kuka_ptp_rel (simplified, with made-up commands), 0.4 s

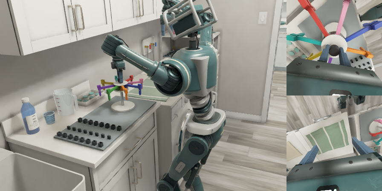R joints 164 53 -127 91 -49 116 -146, 346 -331 419, 0 0 -100, 0 100 0, 110. L joints 127 24 -119 96 123 -77 110, 453 97 198, 0 0 -100, -78 63 0, 30. Torso joints 420. Base. Camera -471 1254 680, 51 -77 -37, -85 -53 -6

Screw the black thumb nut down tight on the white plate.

R: PTP_REL {A1 -0.05, A2 -0.03, A3 -0.01, A4 -0.12, A5 -0.02, A6 0.03, A7 -0.09}
L: PTP_REL {A1 -4.84, A2 1.82, A3 6.52, A4 -0.28, A5 -4.68, A6 -4.45, A7 -45.94}
L: GRIP(1.5)
